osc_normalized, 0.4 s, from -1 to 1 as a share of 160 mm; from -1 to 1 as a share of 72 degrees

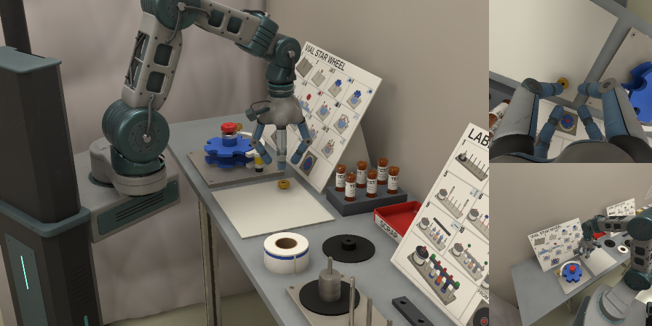R 337 -260 77, 0 1 -100, 76 66 1, 43, tips 0 -31 157, 31 0 157, 0 31 158, -31 0 157. Base. Camera -757 -1177 687, 66 63 -40, 68 -73 -4

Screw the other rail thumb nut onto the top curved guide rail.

[-0.062, -0.080, -0.123, -0.003, 0.000, 0.030, 0.46, 0.000, 0.000, 0.000, 0.000, 0.000, 0.000, 0.000, 0.000, 0.000, 0.000, 0.000, 0.000, 0.000, 0.000, 0.000]
